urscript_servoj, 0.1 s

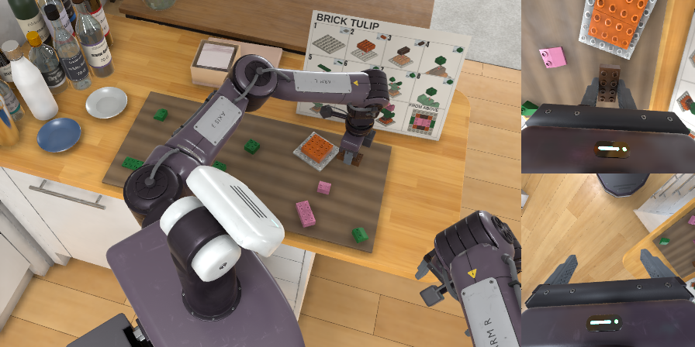R joints -23 146 46 119 -66 46 163, 408 -177 322, 0 0 -100, 0 100 0, 110. L joints 94 28 -117 57 -70 16 60, 615 272 63, 0 1 -100, 87 49 1, 30. Torso joints 830. Base. Camera -20 -232 1176, 30 45 -84, 83 -56 0
servoj([-0.3957, 2.5459, 0.7991, 2.0776, -1.1544, 0.7980, 2.8474]) # right
rq_move(0) # right
servoj([1.6471, 0.4925, -2.0483, 0.9961, -1.2250, 0.2838, 1.0558]) # left
rq_move(185) # left
set_torso([0.830])
set_base([0.000, 0.000, 0.0000])

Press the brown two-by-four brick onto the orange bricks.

servoj([-0.3960, 2.5467, 0.7999, 2.0776, -1.1539, 0.7976, 2.8485]) # right
servoj([1.7055, 0.6474, -2.0728, 1.1427, -1.2247, 0.2616, 0.8992]) # left
rq_move(211) # left
set_base([0.000, 0.000, -0.0003])
